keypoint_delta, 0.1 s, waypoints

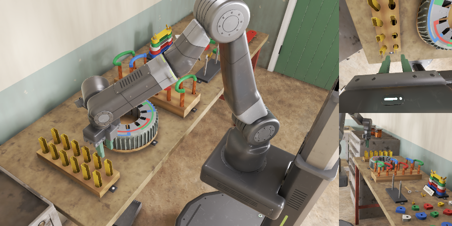R -165 736 627, 0 100 0, 54 0 84, 29. Base. Camera 891, 3 67 74, 100 -5 0

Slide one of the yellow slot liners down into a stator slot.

R502538501499499499499499499 B501499501
